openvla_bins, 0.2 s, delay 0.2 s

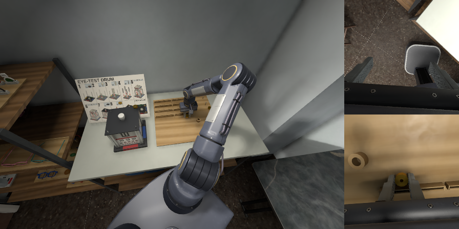R 106 7 924, 0 62 79, -99 11 -8, 25. L -549 234 359, 0 62 79, 74 -53 41, 110. Base. Head -42 52. Camera 1601, 0 -61 -79

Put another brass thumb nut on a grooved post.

107 118 97 128 119 117 33 128 128 128 128 128 128 255 128 128 128 128 128
